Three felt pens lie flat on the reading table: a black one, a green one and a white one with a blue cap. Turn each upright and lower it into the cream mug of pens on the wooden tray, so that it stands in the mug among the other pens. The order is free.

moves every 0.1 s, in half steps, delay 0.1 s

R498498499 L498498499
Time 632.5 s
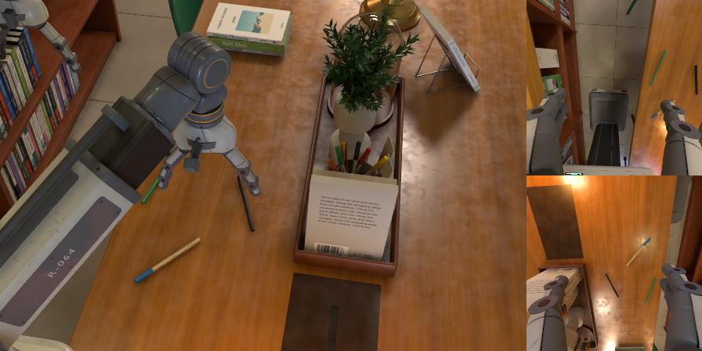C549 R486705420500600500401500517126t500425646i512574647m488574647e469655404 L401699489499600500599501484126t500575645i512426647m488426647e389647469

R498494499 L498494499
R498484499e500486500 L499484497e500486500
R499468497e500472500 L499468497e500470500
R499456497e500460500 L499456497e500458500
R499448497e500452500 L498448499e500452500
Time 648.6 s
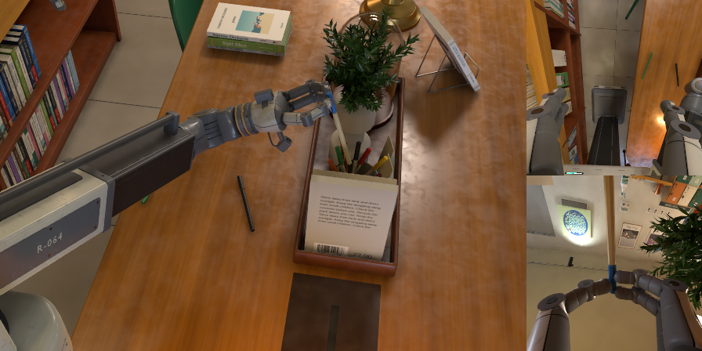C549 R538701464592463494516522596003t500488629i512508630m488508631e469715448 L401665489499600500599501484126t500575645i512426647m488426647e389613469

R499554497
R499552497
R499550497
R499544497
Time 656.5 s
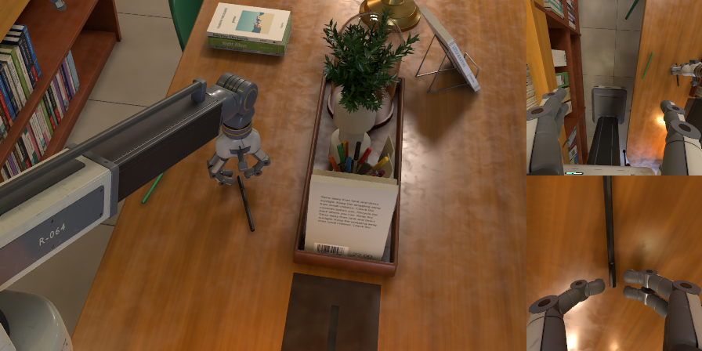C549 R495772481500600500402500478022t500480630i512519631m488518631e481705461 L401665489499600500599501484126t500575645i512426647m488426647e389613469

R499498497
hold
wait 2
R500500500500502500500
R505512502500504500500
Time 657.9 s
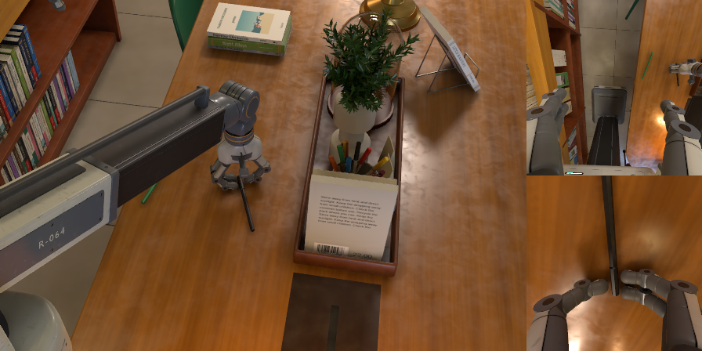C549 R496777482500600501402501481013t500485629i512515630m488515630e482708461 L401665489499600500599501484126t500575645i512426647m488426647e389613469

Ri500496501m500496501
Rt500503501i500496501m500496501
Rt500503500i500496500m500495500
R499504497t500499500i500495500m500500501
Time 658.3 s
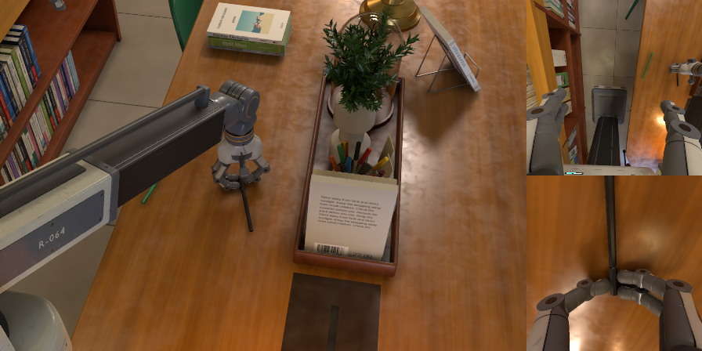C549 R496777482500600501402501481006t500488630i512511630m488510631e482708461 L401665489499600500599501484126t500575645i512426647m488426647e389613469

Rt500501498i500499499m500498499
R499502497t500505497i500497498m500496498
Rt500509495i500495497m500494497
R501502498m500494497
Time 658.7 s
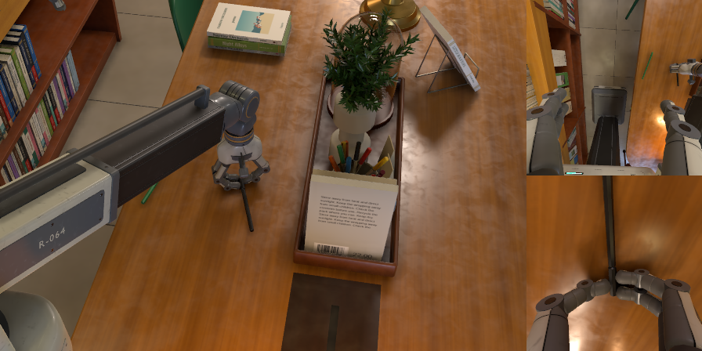C549 R496777482500600501402500481004t500488628i512510629m488509630e482708461 L401665489499600500599501484126t500575645i512426647m488426647e389613469

Rt500508496i500494497m500493497
R501504498t500505498i500495498m500494498
hold
Rt500504499i500496499m500495499
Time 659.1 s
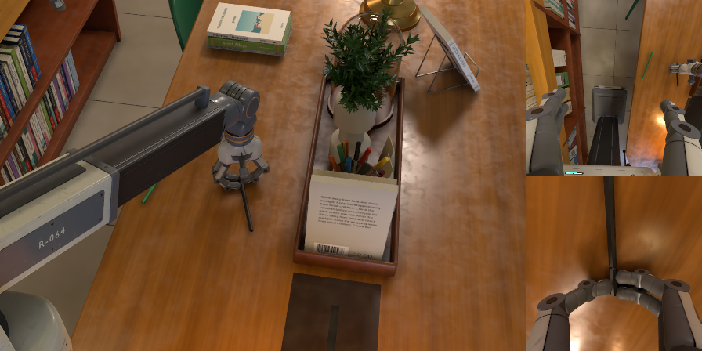C549 R496777482500600501402500481004t500489628i512510629m488509630e482708461 L401665489499600500599501484126t500575645i512426647m488426647e389613469

Rt500501500i500498500m500497499
hold
R499504497
R501496498
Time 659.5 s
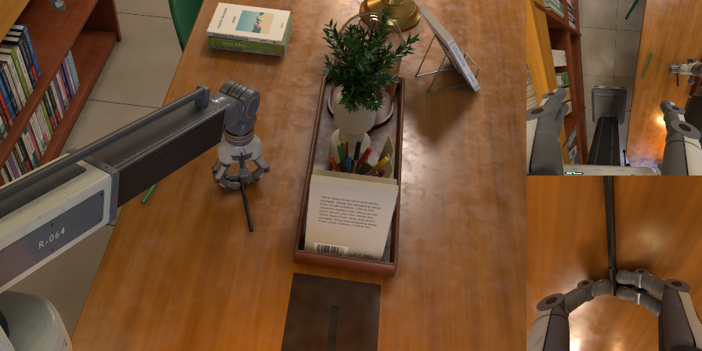C549 R496777482500600501402500481005t500488629i512510630m488509630e482708461 L401665489499600500599501484126t500575645i512426647m488426647e389613469

R501488498501500498500
R504476495505504493500m500498499
R510456493511508485500t500503499
R515436491518514475500
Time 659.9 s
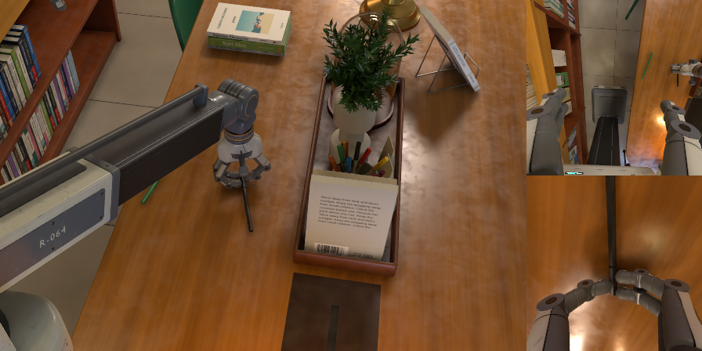C549 R497772482505600505401506484004t500488629i512510630m488509630e480704458 L401665489499600500599501484126t500575645i512426647m488426647e389613469

R521422487523522467500
R524416484526528461500
R526414485527530459500t500503498i500497498m500497499
R525414487529532458500t500504498
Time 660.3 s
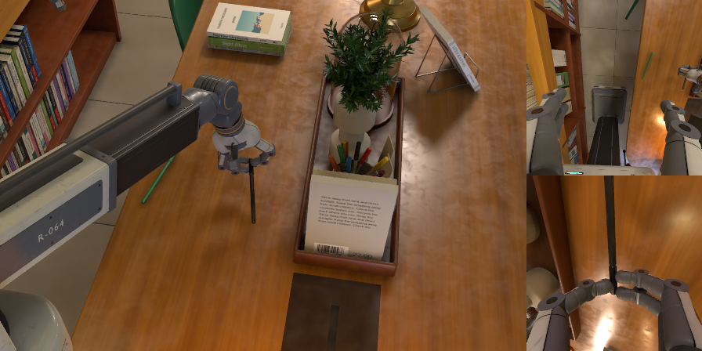C549 R502758479529594517404529502004t500488629i512510630m488509630e472696450 L401665489499600500599501484126t500575645i512426647m488426647e389613469

R525416487531532459500i500496498m500496499
R527416488531530459500t500505497
R528416491531530459500i500495498m500495498
R528416491532530457500t500506497
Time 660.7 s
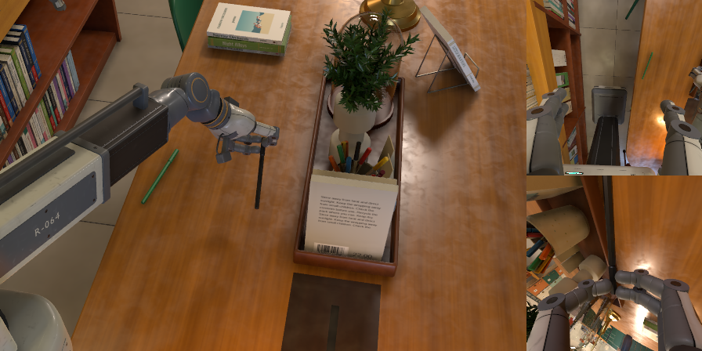C549 R510738477563573526423554535003t500489629i512509630m488509631e459688440 L401665489499600500599501484126t500575645i512426647m488426647e389613469

R529416489534526458500t500507496i500494497m500494497
R532416486534524458500
R536416483534522458500
R539418482533522455500t500509495i500493496m500493496
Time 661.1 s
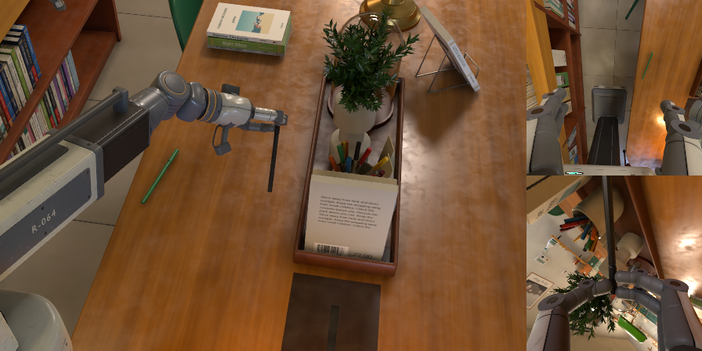C549 R518720475586544527450561561003t500489629i512509630m488509630e454688436 L401665489499600500599501484126t500575645i512426647m488426647e389613469

R540422478535522456500
R543428477537522455500
R544436474538520453500
R546446474540520454500
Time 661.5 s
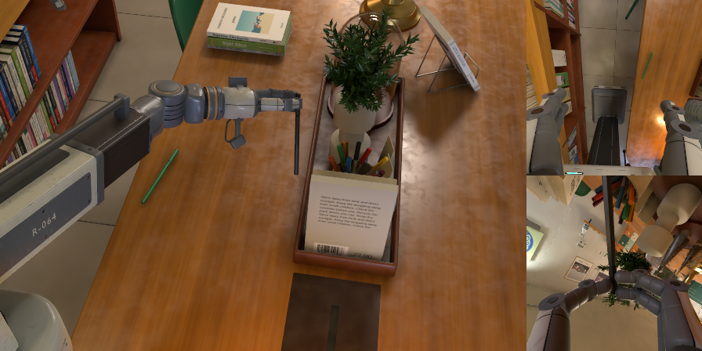C549 R527704470598508519479554582003t500489630i512509630m488509630e455693437 L401665489499600500599501484126t500575645i512426647m488426647e389613469

R546460474542520455500
R545474478540520459500
R539488482534516463500
R531498485528512471500
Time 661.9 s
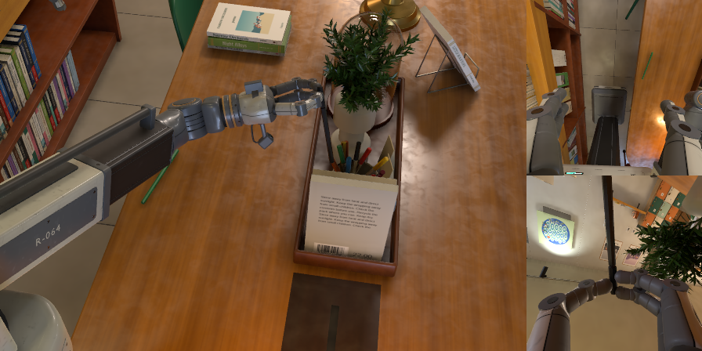C549 R536697465597475504504532595003t500489630i512509630m488509630e464704442 L401665489499600500599501484126t500575645i512426647m488426647e389613469

R522504490519508482500
R515502496509504491500
R508500497
R502498496501500498500
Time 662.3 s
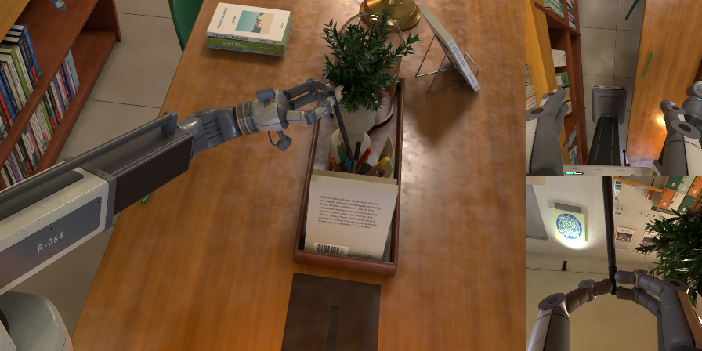C549 R539698464594466498510523597003t500489630i512509630m488509630e469710445 L401665489499600500599501484126t500575645i512426647m488426647e389613469

hold
hold
R496498498
R496504498
R496518498
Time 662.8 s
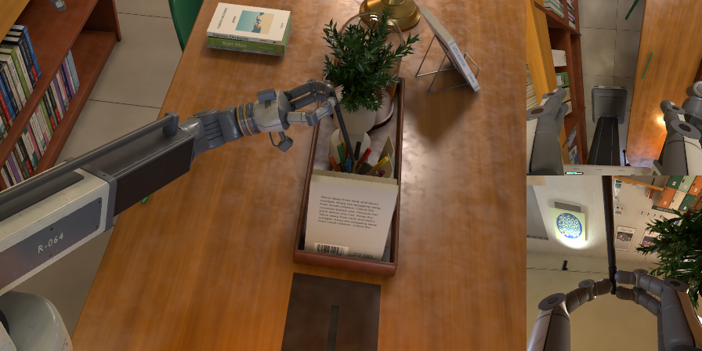C549 R539699464594466498510523597003t500489630i512509630m488509630e469711445 L401665489499600500599501484126t500575645i512426647m488426647e389613469

R499534497
R499544497502500501500
R499550497
R498550499
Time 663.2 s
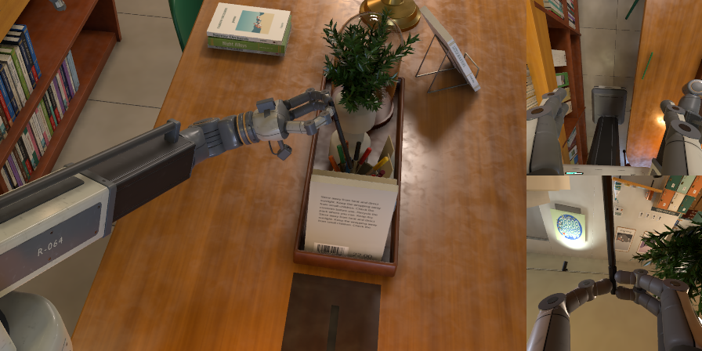C549 R539707464594466498510522597003t500489630i512509630m488509630e469719446 L401665489499600500599501484126t500575645i512426647m488426647e389613469

R499548497
R499542497
R499540497499498502500
R499536497
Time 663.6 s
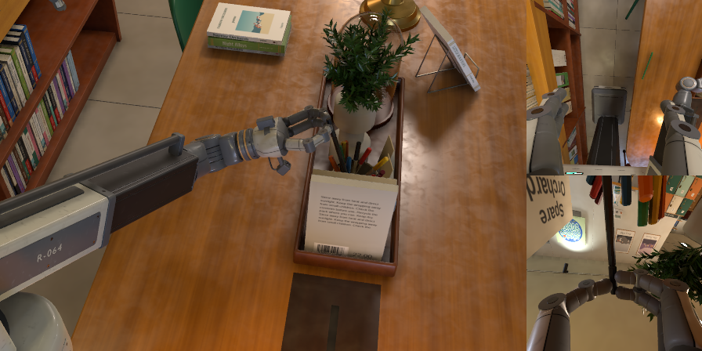C549 R539717464594466498510522597003t500489630i512509630m488509630e469727446 L401665489499600500599501484126t500575645i512426647m488426647e389613469

R499534497
R498526499
R498514499
R496504498
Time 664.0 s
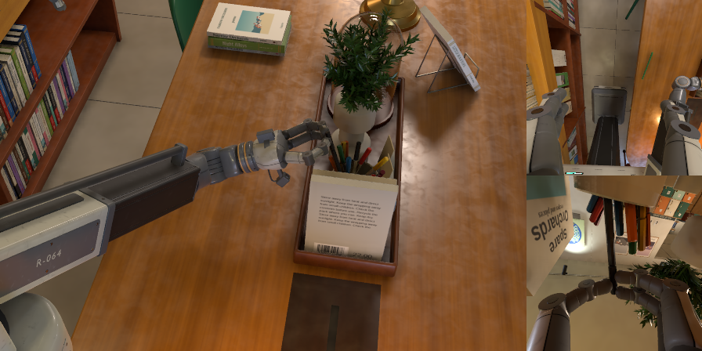C549 R539724464594467499509523597003t500489630i512509630m488509630e470732446 L401665489499600500599501484126t500575645i512426647m488426647e389613469

hold
R499498497
hold
hold
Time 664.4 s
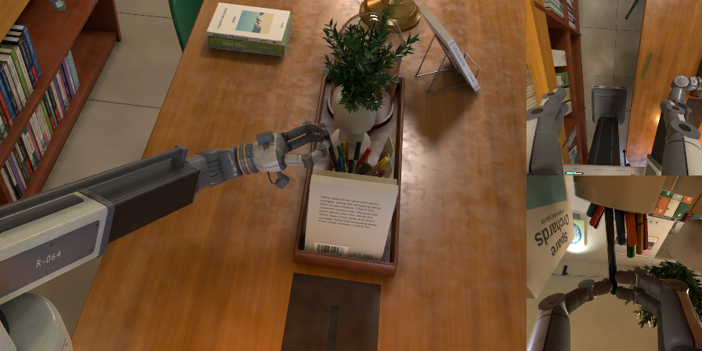C549 R539725464594467499509523597003t500489630i512509630m488509630e469733446 L401665489499600500599501484126t500575645i512426647m488426647e389613469

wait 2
R498502499
R499506497
R501508498499500497500
R501508498
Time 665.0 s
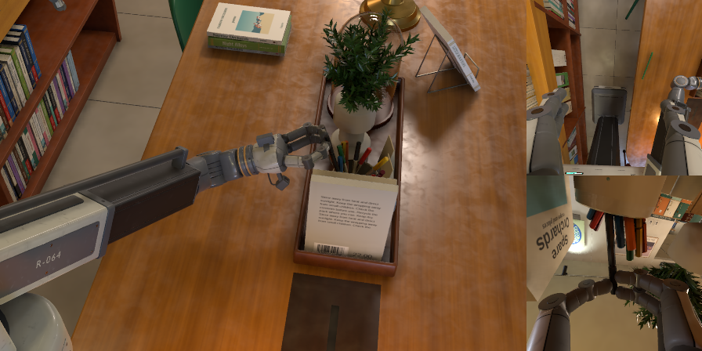C549 R539727464594466499509523597003t500489630i512509630m488509630e470735446 L401665489499600500599501484126t500575645i512426647m488426647e389613469

R501506498500500500500
R501506498
R501506498
R503508499
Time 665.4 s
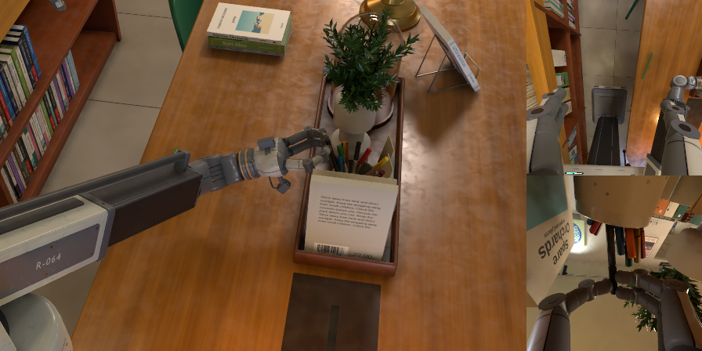C549 R540729464594466499509523597003t500489630i512509630m488509630e470737446 L401665489499600500599501484126t500575645i512426647m488426647e389613469

R503506497
R503506497
R503506499501500503500
R503506499t500510494m500492496
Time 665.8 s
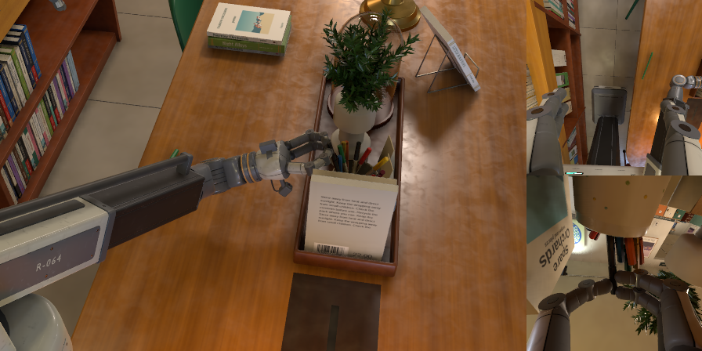C549 R541731464594467499509523597003t500489630i512509630m488509630e471738446 L401665489499600500599501484126t500575645i512426647m488426647e389613469

R503506499501500503500
R503506497501500503500
R503506497500502504500
R503506497500502504500
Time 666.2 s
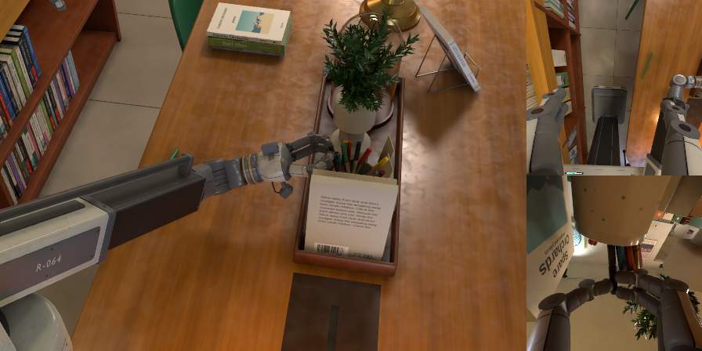C549 R542733464595469498509523597003t500489630i512509630m488509631e472739446 L401665489499600500599501484126t500575645i512426647m488426647e389613469

R503506499
R503506497503500503500
R503504497502502505500
R501502498
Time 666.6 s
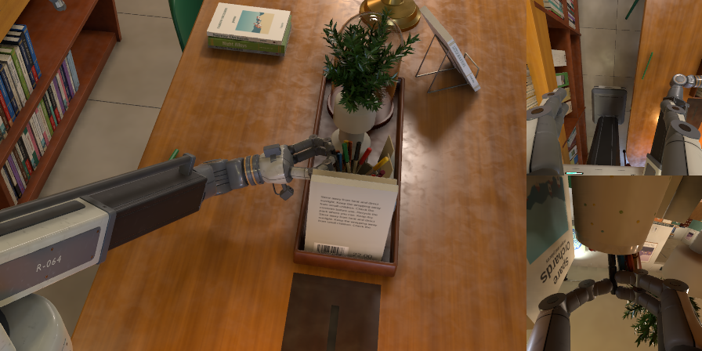C549 R543735464596472498509522597003t500489630i512509630m488509631e472739447 L401665489499600500599501484126t500575645i512426647m488426647e389613469

hold
hold
hold
hold
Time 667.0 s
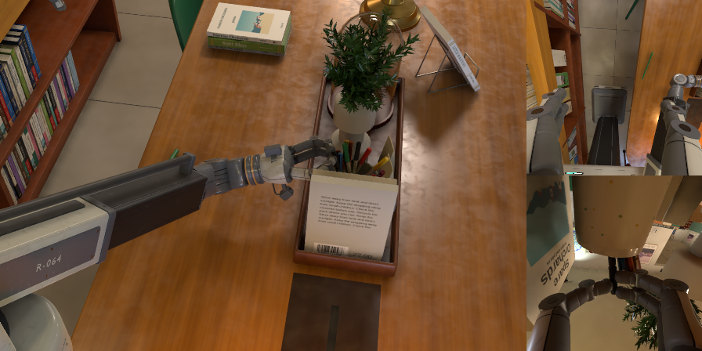C549 R543735464596473497509522597003t500489630i512509630m488509631e472739447 L401665489499600500599501484126t500575645i512426647m488426647e389613469

hold
hold
hold
Rt500509494i500493497
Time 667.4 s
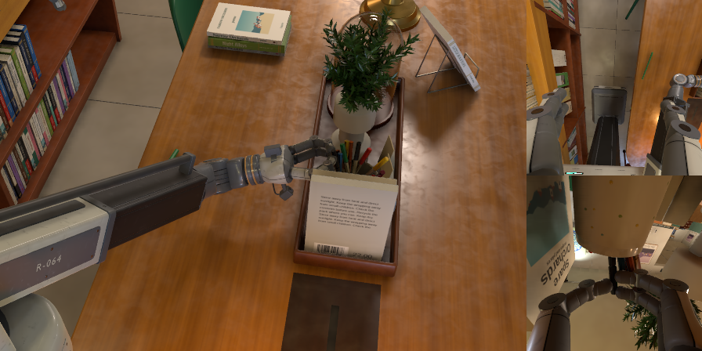C549 R543735464596473497509522597003t500489630i512509630m488509631e472739447 L401665489499600500599501484126t500575645i512426647m488426647e389613469

Rt500504497i500497498m500496498
Rt500499500i500500499m500500501
Rt500498500i500502500m500502500
Rt500497500i500503500m500503500
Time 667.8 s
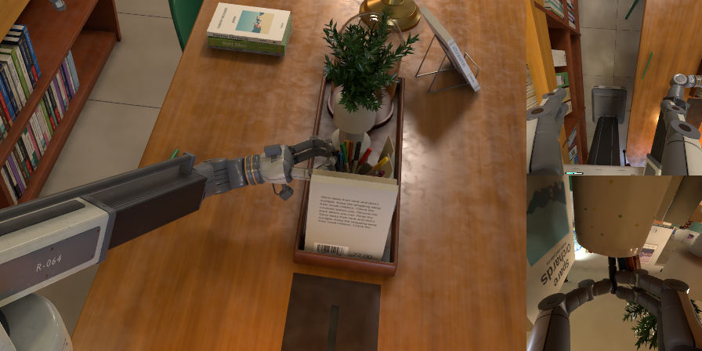C549 R543735464596473497509522597005t500488630i512510630m488509631e472739447 L401665489499600500599501484126t500575645i512426647m488426647e389613469

Rt500496500i500504500m500504499
Rt500496500i500505500m500506500
hold
Rm500503500
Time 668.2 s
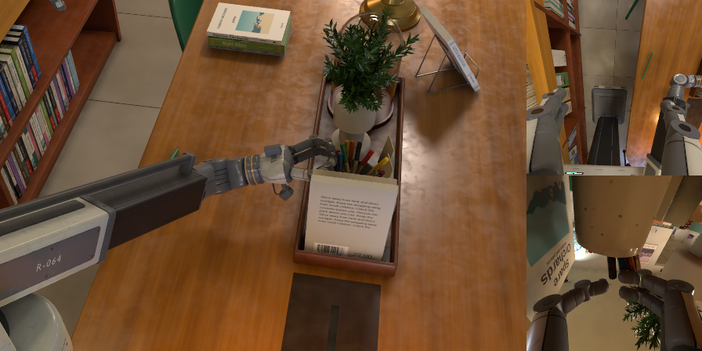C549 R543735464596473497509522597014t500484630i512514630m488515631e472739447 L401665489499600500599501484126t500575645i512426647m488426647e389613469

hold
hold
R496494498
hold
R496494498
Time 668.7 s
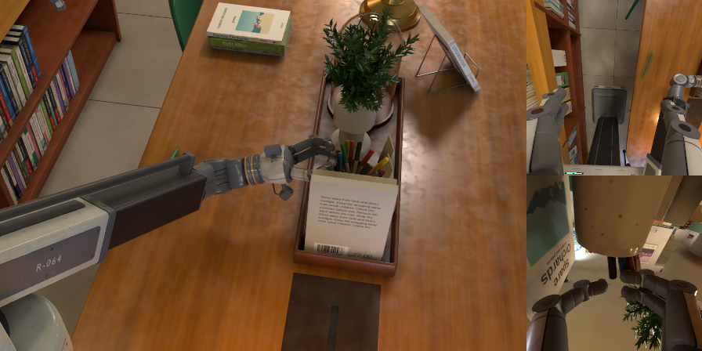C549 R543735464596473497509522597015t500483630i512515630m488516631e472739447 L401665489499600500599501484126t500575645i512426647m488426647e389613469

hold
hold
R496496498
R488492501499498502500
R478490506498496505500
